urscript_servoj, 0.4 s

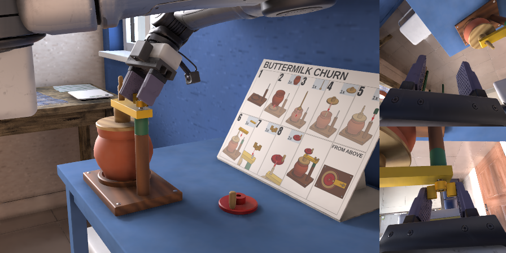R joints 96 15 -100 114 126 -85 79, 296 -3 230, -55 -15 -82, 26 -96 0, 45. L joints 114 50 -89 114 112 -101 21, 435 225 406, 0 0 -100, -71 -71 0, 56. Torso joints 298. Camera -7 -741 373, 48 84 -25, 87 -49 0
servoj([1.6742, 0.2546, -1.7480, 1.9880, 2.2060, -1.4893, 1.3748]) # right
rq_move(133) # right
servoj([1.9922, 0.8793, -1.5542, 1.9890, 1.9592, -1.7678, 0.3655]) # left
rq_move(102) # left
set_torso([0.298])

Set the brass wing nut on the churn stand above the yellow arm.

servoj([1.6741, 0.2562, -1.7479, 1.9889, 2.2063, -1.4878, 1.3774]) # right
rq_move(87) # right
